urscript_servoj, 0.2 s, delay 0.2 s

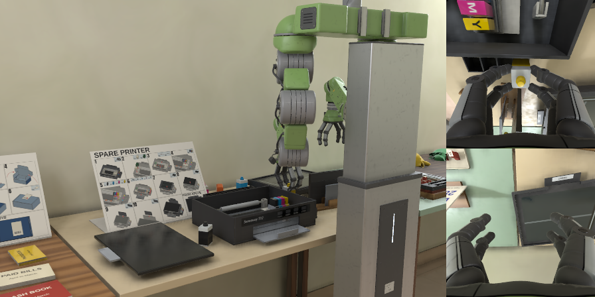R joints 29 -9 82 40 119 149 1, 467 -408 218, 0 0 -100, 0 100 0, 99, tips 19 -58 146, 18 58 146, -18 57 147, -18 -57 146. L joints -37 -45 63 89 52 -130 -95, 296 8 101, 0 -10 -99, 100 -1 0, 27, tips 18 22 146, 18 -21 146, -18 -21 146, -18 22 146. Torso joints 758. Base. Camera -1059 1250 567, 81 -56 -17, -56 -83 0
servoj([0.4994, -0.1639, 1.4360, 0.7054, 2.0795, 2.6012, 0.0100]) # right
rq_move(54) # right
set_thumb([0.019, -0.058, 0.146]) # right
set_index([0.018, 0.058, 0.146]) # right
set_middle([-0.018, 0.057, 0.147]) # right
set_ring([-0.018, -0.057, 0.146]) # right
servoj([-0.6503, -0.7859, 1.0974, 1.5564, 0.9004, -2.2668, -1.6565]) # left
rq_move(201) # left
set_thumb([0.018, 0.022, 0.146]) # left
set_index([0.018, -0.021, 0.146]) # left
set_middle([-0.018, -0.021, 0.146]) # left
set_ring([-0.018, 0.022, 0.146]) # left
set_torso([0.758])
set_base([0.000, 0.000, 0.0000])

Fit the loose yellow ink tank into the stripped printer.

rq_move(55) # right
set_index([0.018, 0.058, 0.147]) # right
set_ring([-0.018, -0.058, 0.146]) # right
servoj([-0.6493, -0.7519, 1.0201, 1.5457, 0.8433, -2.1783, -1.7178]) # left
rq_move(231) # left
set_thumb([0.018, 0.007, 0.140]) # left
set_index([0.018, 0.002, 0.137]) # left
set_middle([-0.018, 0.001, 0.136]) # left
set_ring([-0.018, -0.001, 0.136]) # left
